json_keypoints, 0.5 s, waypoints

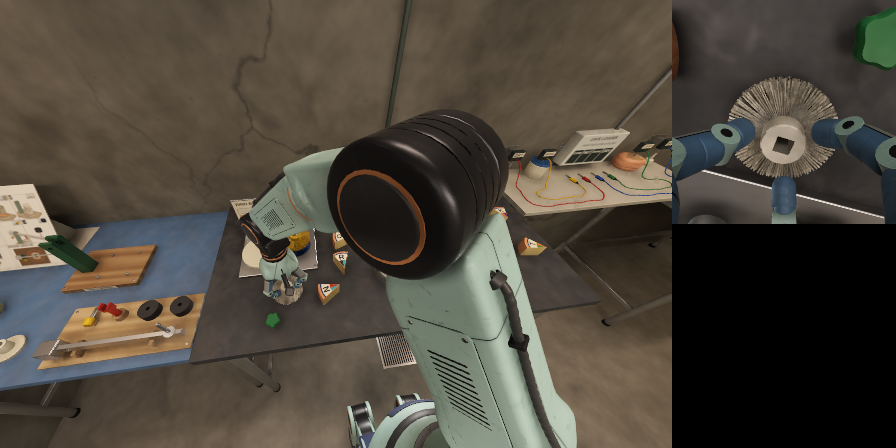R 377 295 45, 0 0 -100, 20 98 0, 44, tips 0 -31 147, 25 15 147, -26 15 147. Base. Camera 51 198 628, 67 -10 -73, -15 -99 0
{"arm": {"points": [377.4, 294.8, 165.2, 370.9, 263.7, 45.2, 383.5, 326.6, 45.3], "thumb": [0.0, -30.5, 147.0], "index": [25.4, 14.9, 147.0], "middle": [-26.2, 15.2, 146.7]}, "base": [0.0, 0.0, 0.000]}

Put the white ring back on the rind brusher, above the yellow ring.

{"arm": {"points": [377.2, 294.7, 153.2, 373.7, 277.6, 33.2, 380.8, 312.8, 33.3], "thumb": [0.0, -19.1, 146.9], "index": [16.3, 9.5, 147.1], "middle": [-17.1, 9.7, 146.8]}, "base": [-0.1, -0.1, 0.000]}
